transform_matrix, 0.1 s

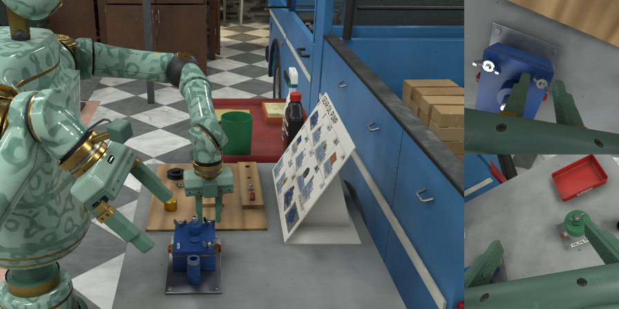R 352 -431 345, 68 -2 -73, -15 -98 -12, 110. L 428 25 79, 1 1 -100, 99 13 1, 32. Base. Camera 438 -1152 763, 3 91 -40, 100 -3 1
right matrix: 0.716 -0.152 0.681 0.352 -0.191 -0.981 -0.019 -0.431 0.671 -0.116 -0.732 0.345; gripper: 0.110
left matrix: -0.129 0.992 0.014 0.428 0.992 0.129 0.007 0.025 0.005 0.014 -1.000 0.079; gripper: 0.032
base: 0.000 0.000 0.000

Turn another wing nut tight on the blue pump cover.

right matrix: 0.716 -0.152 0.681 0.352 -0.190 -0.982 -0.020 -0.431 0.672 -0.116 -0.732 0.345
left matrix: -0.121 0.993 0.015 0.429 0.993 0.120 0.006 0.025 0.004 0.015 -1.000 0.073; gripper: 0.000
